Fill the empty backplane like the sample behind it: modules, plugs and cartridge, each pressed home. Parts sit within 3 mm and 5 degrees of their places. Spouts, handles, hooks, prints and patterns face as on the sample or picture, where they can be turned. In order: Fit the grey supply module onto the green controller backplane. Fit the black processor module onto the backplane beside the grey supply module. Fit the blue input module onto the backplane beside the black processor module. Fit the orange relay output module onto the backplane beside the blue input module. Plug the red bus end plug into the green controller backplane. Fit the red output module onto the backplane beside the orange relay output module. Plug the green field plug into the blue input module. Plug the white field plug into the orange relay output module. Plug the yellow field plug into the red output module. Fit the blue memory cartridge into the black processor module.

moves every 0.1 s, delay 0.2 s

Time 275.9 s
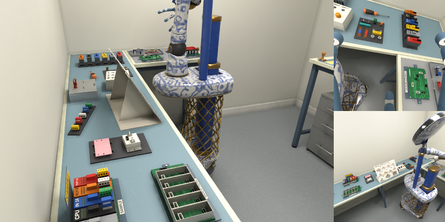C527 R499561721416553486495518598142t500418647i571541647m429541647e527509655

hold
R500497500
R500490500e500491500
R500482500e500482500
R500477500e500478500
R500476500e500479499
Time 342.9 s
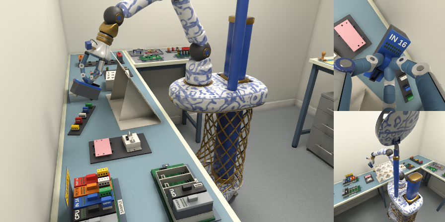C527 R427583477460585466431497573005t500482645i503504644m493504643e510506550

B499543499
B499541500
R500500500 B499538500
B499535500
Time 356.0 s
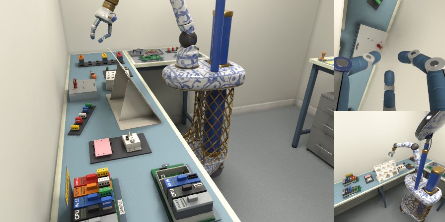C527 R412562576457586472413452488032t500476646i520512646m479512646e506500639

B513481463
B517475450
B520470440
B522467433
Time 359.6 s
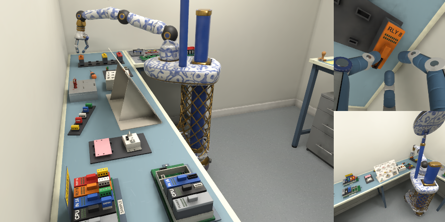C527 R338617733482598494406481471032t500476646i520512646m479512646e428554718

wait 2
R501508499
R501516499
R500516500
R500513500
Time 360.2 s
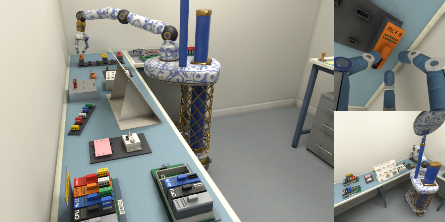C527 R338619733482598495406481471032t500476646i520512646m479512646e428553718

R500507500
hold
hold
hold
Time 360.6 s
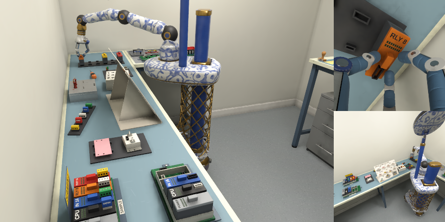C527 R338624733482598495406481471032t500476646i520512646m479512646e428554718

Rt500502500i498499500m502499500
Rt500504500i496497500m504498500
Rt500504500
R500501499t500504500i496497500m504498500
Rt500499500i496498500m504498500
Ri501500500m504498500
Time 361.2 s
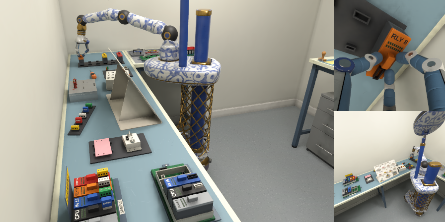C527 R338624733482598495406481471025t500479647i517510647m482510646e428554718

Rt500505498i494496497m505497497
Rt500517492i481489488m518489489
R500500500t500527485i469482477m529483477
Rt500530482i468480473m530481474
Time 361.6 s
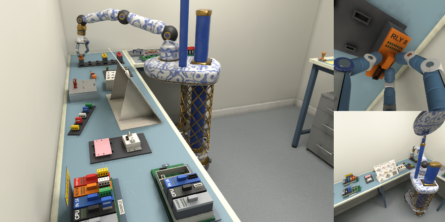C527 R338624733482598495406481471021t500479646i515509646m486509646e428554718

R499499500i477482479m522483479
R499491500i478483480m521483481
R499480499
R501466497499501502500
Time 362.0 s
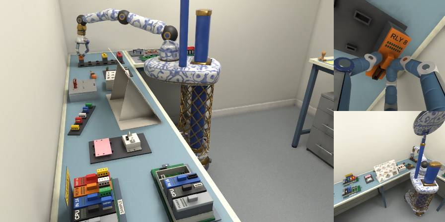C527 R338624733483598495406482471010t500479646i505507642m495507641e428554718

R503454495499502502500t500525485
R506445490500504503500t500519490i480484482m519485483
R507442483500506505500t500514493i484486486m515486487
R512443476499508507500t500511495i488488490m511489491
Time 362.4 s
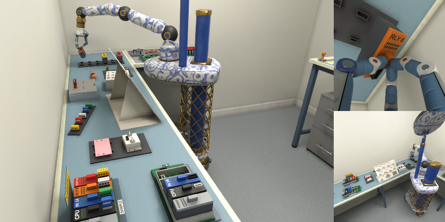C527 R338608731480598494406479474004t500488642i505508642m495508642e430548717

R515447469498511509500t500507497i493491494m507492494
R518453462498513511500t500503500i498494498m502494498
R519459458497514513500t500499501i503497501m497498501
R519468459496514513500i503498501m496498501
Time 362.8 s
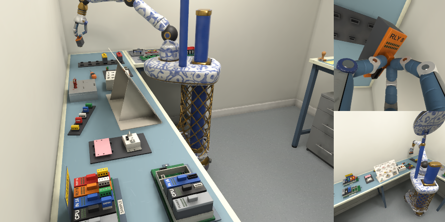C527 R343584720467594497406467488005t500487644i505507643m494508642e442525712

R517476463496513511500
R512485473497509508500t500504499i500498500m500498500
R508492482497505505500i498498499
R504498492498502502500t500503499i497498498m503498499
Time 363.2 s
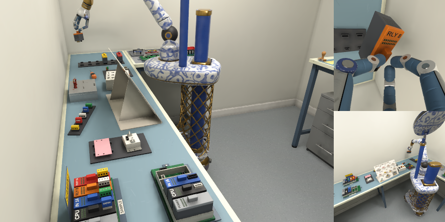C527 R350571702450586501414450508008t500486645i508506644m491506644e461507701

Rt500497502i503502503m497502503
R499501500500500500500t500500502i502501503m499501503
Ri501500503m500500503
Rt500503501i498498501m503498501
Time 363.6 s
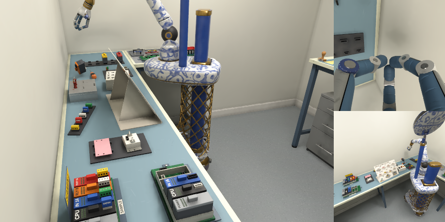C527 R352569699447585501416447512007t500487645i508505645m491505645e466504699

Rt500504500i496498500m504498500
Rt500504500i496498500m505497500
Rt500505500i496498500
Rt500504500m504498499
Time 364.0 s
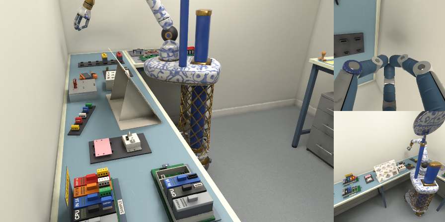C527 R351570699447585501416447512002t500490646i507504647m493504647e465504699

Rt500503499i495497497m506497497
Rt500504498i493496496m508495496
Ri493496496
R501500494500501498500t500502498i495498497m505497497
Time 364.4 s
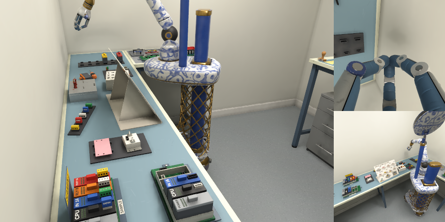C527 R351570699447585501416447512000t500492647i506503648m494504648e465504699

R503502486499502496500t500494499i504503499m496503498
R505507473498504492500t500487500i512507499m488507499
R507511460497507488500t500486500i514508499m486509499
R508516450496509486500i511507500
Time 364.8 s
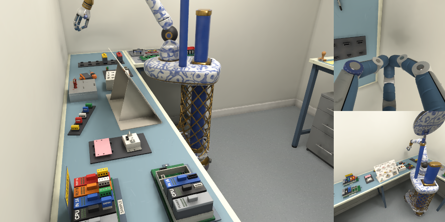C527 R352571695451587501414451514004t500489646i508504646m492504646e464505698

R510521445496509485500
R510526444497509484500
R509531445498509484500
R509537448498509485500
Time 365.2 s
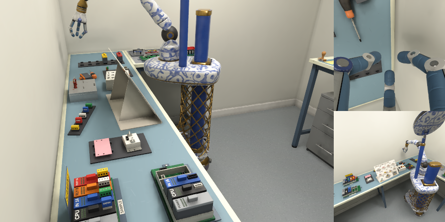C527 R357579673471596501408472528031t500477646i520512646m480512646e456510689

R509542453498509486500
R507547461499507488500
R505554468499505491500
R503553478499504494500
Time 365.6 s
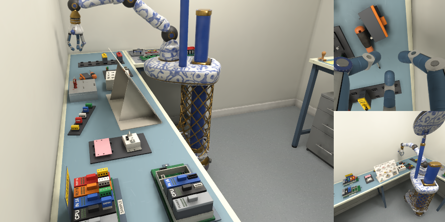C527 R361596651493600502409493541032t500476646i521512646m479512646e444524678

R502548489
R501538495500501499500
R500526499
R500515500
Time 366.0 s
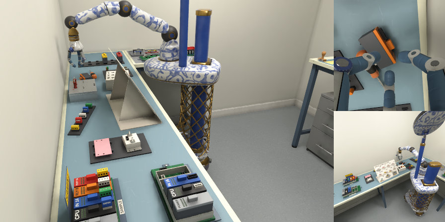C527 R363618642501600502411500546032t500476646i521512646m479512646e436536671

hold
hold
hold
hold
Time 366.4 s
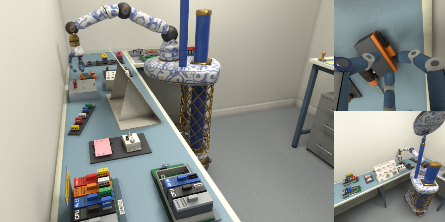C527 R363624642501600502411500546032t500476646i521512646m479512646e435539670

Rt500484500i496497500m488506500
Rt500476503m484509503
Rt500473502m482510503
Rt500474499m482511501
Rt500479499m481511500
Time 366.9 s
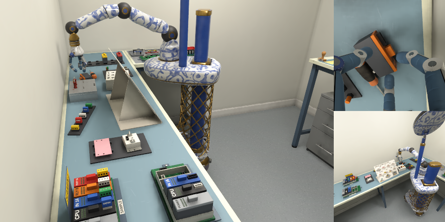C527 R363624642501600502411500546051t500458649i518510646m468519648e435539670

Rt500485499m481511498
Rt500490500m484509498
Rt500491499m488507498
Rt500491499m491505499
